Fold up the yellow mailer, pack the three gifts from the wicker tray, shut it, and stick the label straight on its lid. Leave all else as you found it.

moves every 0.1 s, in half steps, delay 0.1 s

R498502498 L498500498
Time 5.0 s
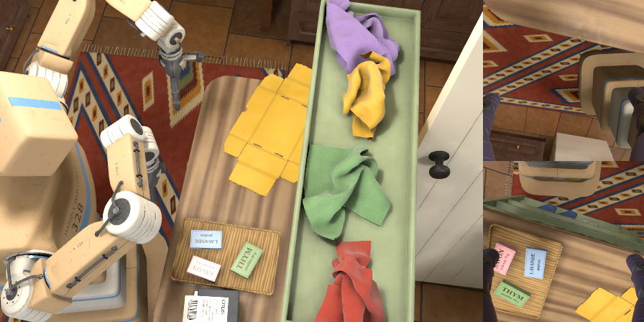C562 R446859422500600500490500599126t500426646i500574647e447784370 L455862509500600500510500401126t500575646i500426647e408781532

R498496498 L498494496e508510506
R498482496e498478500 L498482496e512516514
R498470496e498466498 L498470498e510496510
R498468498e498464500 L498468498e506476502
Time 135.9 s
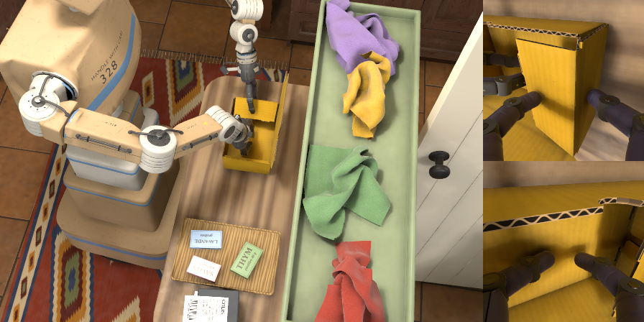C562 R511906490528588539514456589019t500483644i500519646e450824432 L513896514514586452513547587046t500532646i500470647e485836598

L498518494528500496500e513466436
hold
hold
hold
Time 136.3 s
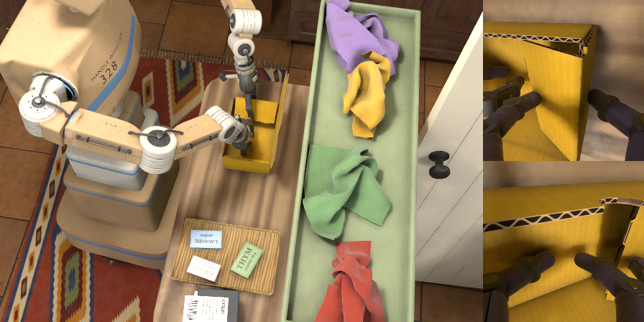C562 R511906490528588539514456589019t500483644i500519646e451824432 L513898513517593468514529595046t500532646i500470647e488830586

L498512498506500496500t500493498i500509498
L496518498512498492500e502490474
L496520500516498494500t500494499e503478462
L498520500520500496500t500495500i500507499e501474450
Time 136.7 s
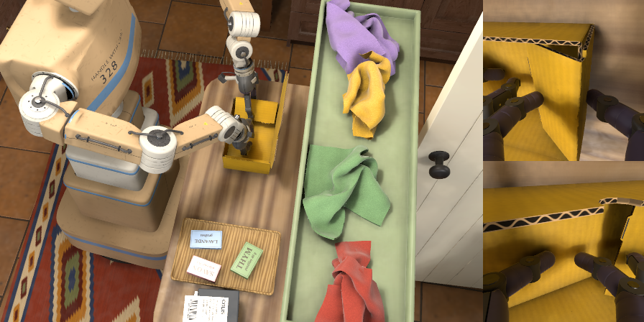C562 R511906490528588539514456589019t500483644i500519646e450824432 L513900514521594474514523596038t500529645i500474645e488828581

L498520500522500498500t500493499i500507499e499472442
L498520500522500498500t500491499i500507499e495474438
L498518502522500498500t500490498i500507499e491480442
L498514502518500498500t500490498i500508499e491482450
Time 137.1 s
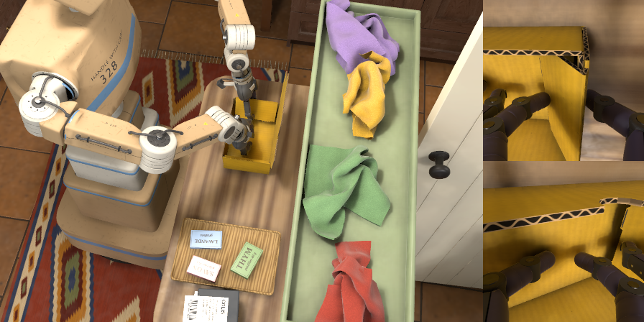C562 R511906490528588539514456589019t500483644i500519646e450824433 L513904514523597490515507599027t500524645i500481644e487823570

L498512504t500490497i500509498e498486478
L498510508500500500500t500489498i500510498e502496504
L498510512492500502500t500489497i500512497e506500526
L496510514488500504500t500490497i500514496e509498540
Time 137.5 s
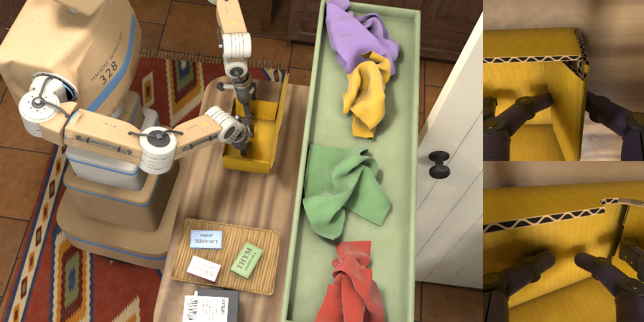C562 R511906490528588539514456589019t500484644i500519646e450824433 L513904515524597494515502599021t500519644i500482645e488821570

L496510512490500502500t500490497i500518494e509498534
L496508508494500502500t500491497i500520492e504502520
R494524498 Lt500491497i500522491
Lt500490497i500523490
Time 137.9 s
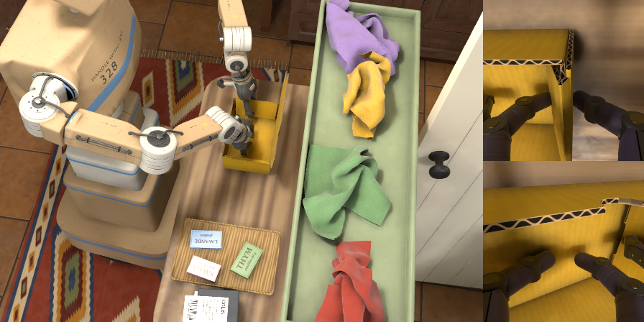C562 R511906490528588539514456589019t500484644i500519646e450824432 L513905517524596488515509599017t500515643i500482645e489821574

Li500524490
Lt500489496i500525489
Lt500488496i500527488
Lt500487495i500528486
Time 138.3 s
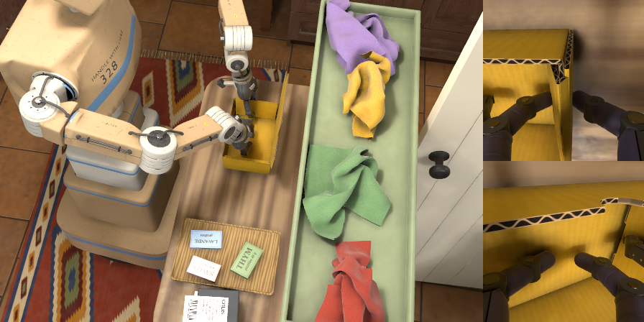C562 R511906490528588539514456589019t500484644i500519646e450824432 L513905517523596488515509599015t500515643i500483645e489821574

L496506504t500486495i500529486
R494514500t500473506 Lt500485494i500530484
R496474502502500500500 L494508502502500502500
R502434508506500500500e500458486 L494508500504498500500t500484493i500532482
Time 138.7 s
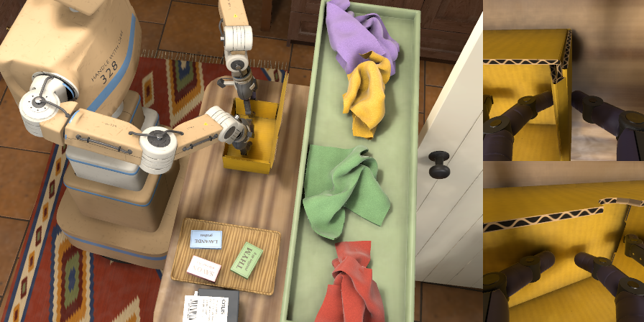C562 R510905491527588539514456589024t500479647i500519646e450823431 L513905517523597488515508599012t500513643i500485645e489821574

R518416528518498498500t500490501e506458498
R531416550528498496500t500515498 Lt500483493i500533481
R537432565534498495500t500521496
R537450577536500493500t500518496 Lt500482492i500534479
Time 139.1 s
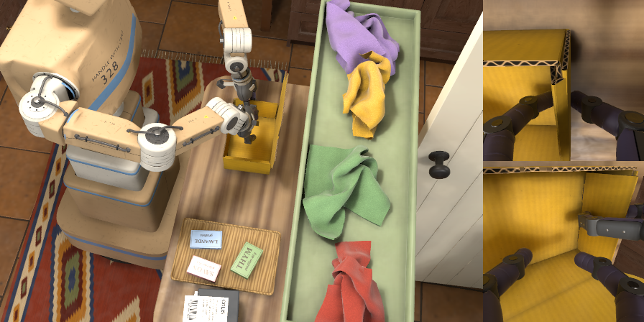C562 R516888499529580552513443581035t500467649i500519646e451817432 L513905517524597490514506599010t500512643i500486645e488821573

R533478587532500494500 Li500535478
R527498586526500496500 Lt500481491i500536477
R513506554516500496500 Li500537476
Lt500480490i500538475
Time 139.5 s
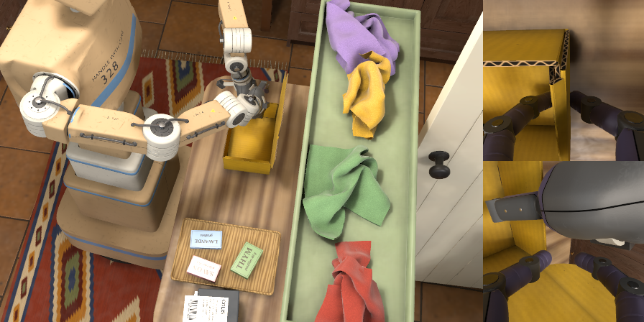C562 R522883515530568567511428568022t500480646i500519646e453822442 L513905517524597490514506599009t500512643i500486645e488821573

Li500539474
hold
R498502500 Lt500479490i500539473
R498504500
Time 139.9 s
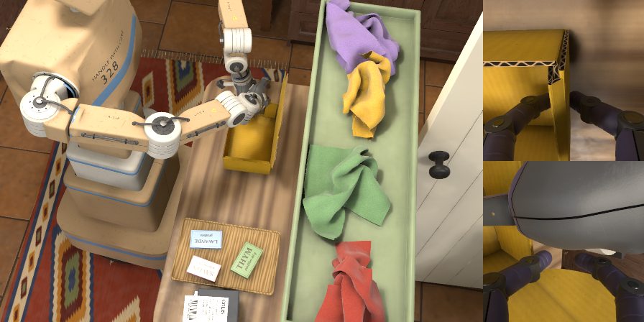C562 R523883517531566569510426566022t500480646i500519646e453824443 L513905517524597490514506599008t500511643i500487645e488821573

R496512500
R496524500500498500500 L496504500498498502500
R496528498
R496526496 L498504500496498502500
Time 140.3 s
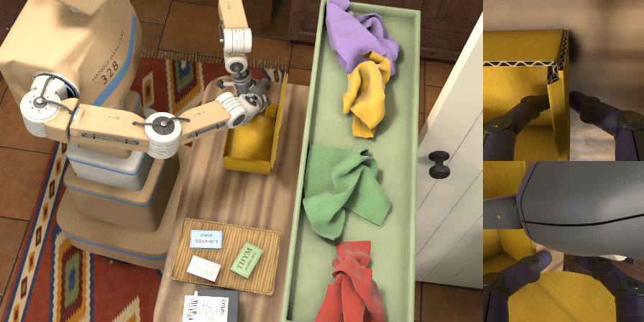C562 R523886517531566569509426566022t500480646i500519646e452826444 L513905517523597490513507599007t500511643i500487645e488821573

R496526494 L498504502490500502500
R496528494t500496502 L498504502486500502500
R494528494t500491503 L498504502488500502500
R494530494t500486505 L498504500490500502500t500481491i500539472
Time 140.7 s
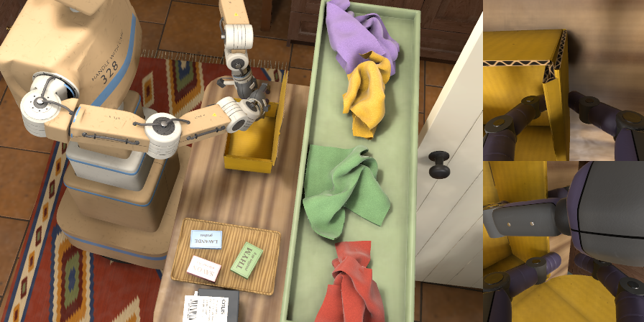C562 R523890516531565569509425566011t500491642i500519646e452827444 L513905517523596485513512598006t500510642i500488645e489822577

R494532496t500481507
R494532498t500476509 L496502498496500500500
R494530496t500471511
R492526496498500502500t500465512
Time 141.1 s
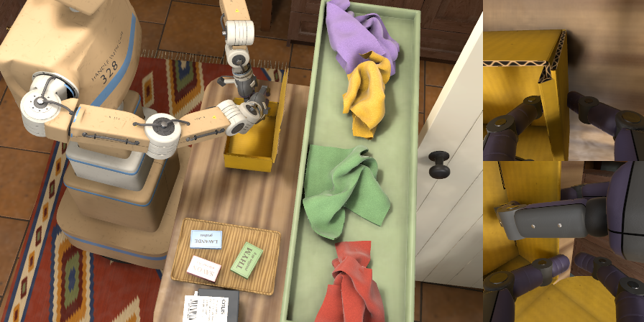C562 R523892516531564570508425566004t500499637i500519646e452829445 L513906518522596481513517598002t500509642i500490645e489823581

Rt500461512
Rt500457512
Rt500453512 Lt500485493i500534475
Rt500450511 Lt500490497i500528482
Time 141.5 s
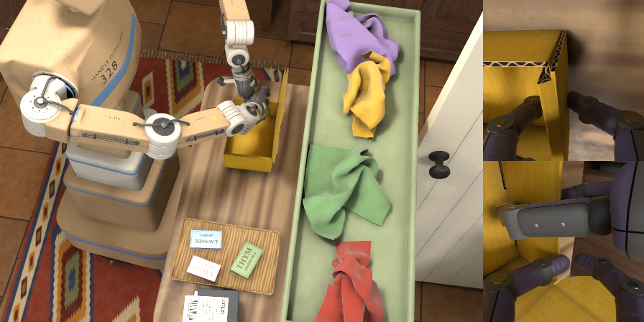C562 R523892516531564570508425565005t500497638i500519646e452829445 L513906518522596481513517598002t500509642i500490645e489823581

Rt500448510 Lt500497500i500520488
Rt500447509 Lt500501502i500514492
Rt500448509 Lt500502501i500510494
R494534496t500450509 Li500506496
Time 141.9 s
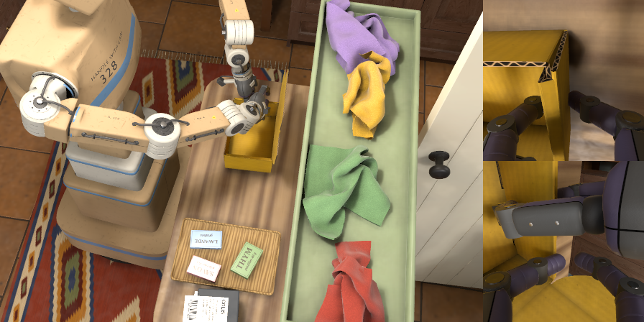C562 R523891516531564570508425565011t500492640i500519646e452829445 L513905517522596480513517598005t500513644i500491644e489823581

Lt500502501i500498500
L500502502t500502501i500496501
Lt500500501i500499501
Lt500498500i500500501
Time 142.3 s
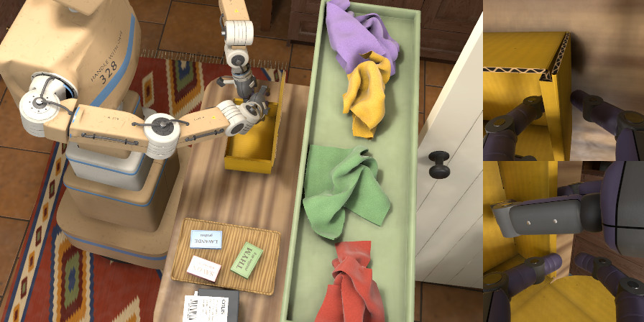C562 R523891516531564570508425565012t500490640i500519646e452829445 L512906517522596480513517598010t500515645i500489644e489823581

hold
Lt500498499i500501500
Lt500498499
Li500502500
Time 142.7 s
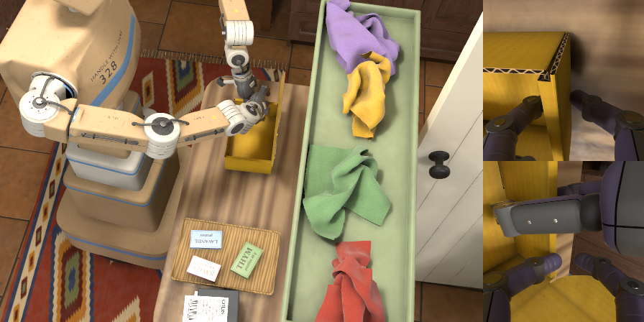C562 R523891516531564570508425565012t500490640i500519646e452829445 L512906517522596480513517598009t500514645i500489645e489823581

hold
L500502502
L502504502t500498500
hold
L500502502
Lt500498499i500503499
hold
R494528500 Lt500499500i500502500
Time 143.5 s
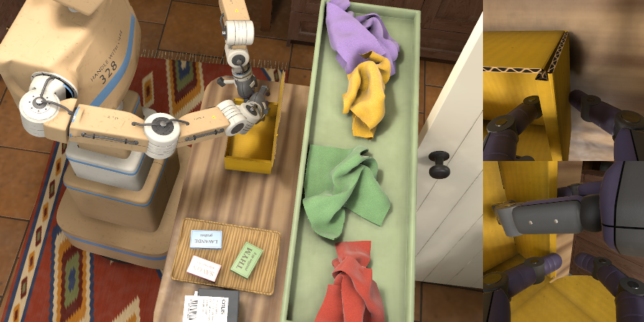C562 R523891516531564570508425565012t500490640i500519646e452829445 L513906517522596480513517598007t500513645i500489646e489823581

R494516498 Lt500500501i500501500
R494508498 Lt500502500i500498500
R494502498 Lt500505500i500496500
R494496494t500461504 Lt500510500i500490500
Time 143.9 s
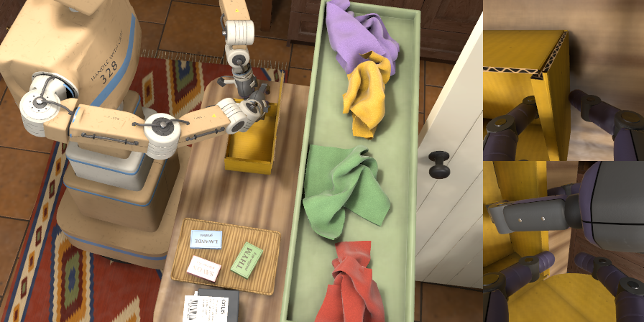C562 R523888516531565570508425566024t500479646i500519646e452827444 L513906517522596480513517598012t500515646i500487646e489823581

R494490490 L498502500502500500500i500489500
R494478488t500471501 L496500500504500500500i500492500
R496450492t500514499 L496492500506500498500
R488448478t500531498 L496476500
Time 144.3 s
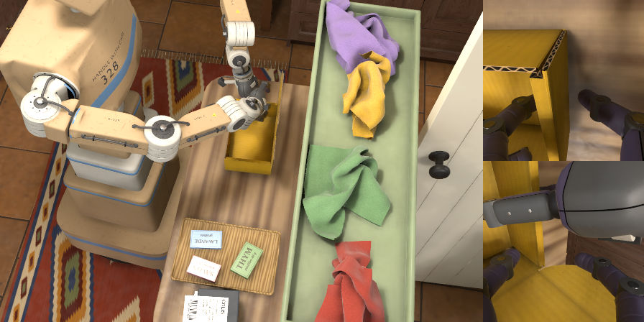C562 R523881514531565569509426566052t500450649i500519647e452823439 L513905517522596483513515598030t500523646i500477646e489822579

R479466452t500529498e491472442 L496450500502500500500
R477482446t500516498 L496428500500500500500e504438502
R484494470 L498418500496500502500e502428514
L498432502494500502500
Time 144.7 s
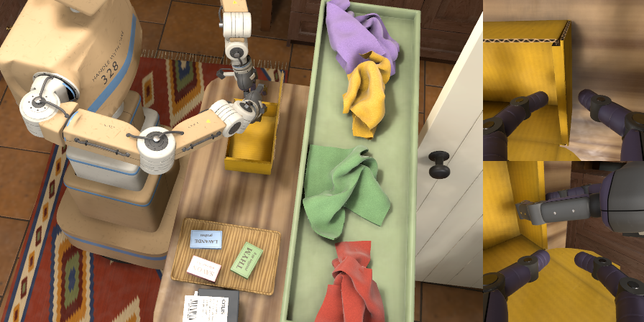C562 R519876505531565569509426566023t500479647i500519646e450819428 L513891517522596482513516598030t500523646i500477646e490811581

L498466502
hold
hold
R498502500
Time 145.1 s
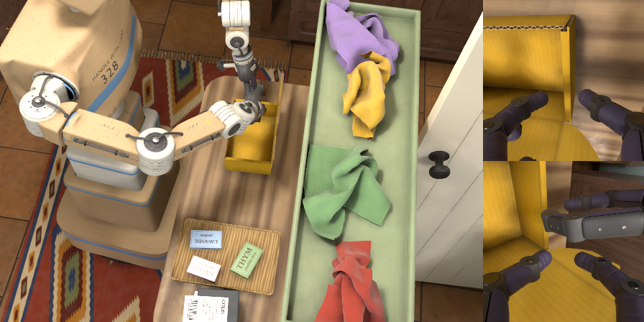C562 R519876506530565569509426566022t500480647i500519647e450819428 L513886517522596480513517598030t500523646i500477646e490809582

hold
hold
L496500500
hold
L496502500
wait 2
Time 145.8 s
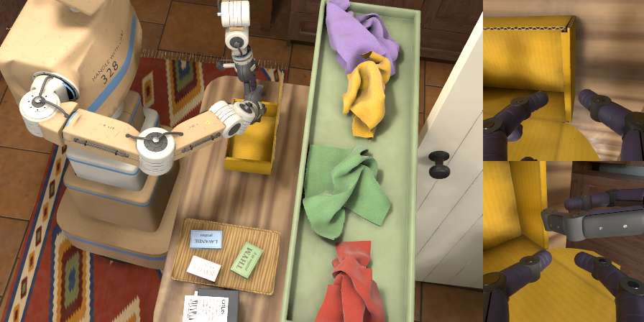C562 R519876506530565569509426566022t500480647i500519647e450819429 L512886517522596480513517598030t500523646i500477646e490809582

R482486470492504500500t500496499i500505500 L492480512498510496500t500505500i500495500
R465476439486508498500t500484499i500516500 L486460524498522492500e497454540
R465486419480510498500t500473500i500528500 L486466530498528490500
R473506404476512498500t500466500i500535500 L495480534496532490500
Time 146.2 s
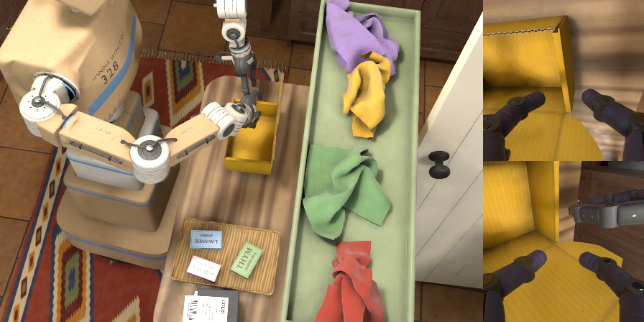C562 R514873494535571561512432572051t500465646i500532647e446815418 L511880521524594476526517595039t500528646i500473646e489802589

R480516398476512498500t500467500i500534500 L503488536496534490500
R480518398476512500500 L505490536496534490500
R480516398474512500500t500489499e473474464 L503490534496532490500
R478516396474514498500i500504499e473474462 L503490536496532490500e487512556
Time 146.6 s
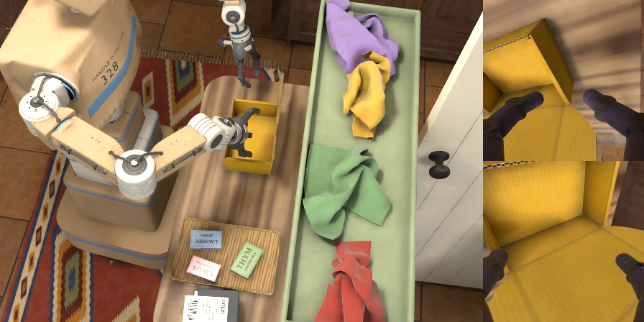C562 R511877471541580543519446582116t500433646i500565647e439811407 L512877529524591467551517584040t500528646i500472646e487802604

R478518398476514498500e471480466 L505492536498534490500e485512554
R480520400476512498500t500501500 L505492536498534490500
R482518400474512498500 L505488534496532490500
R482520398474514498500 L505490534496534488500
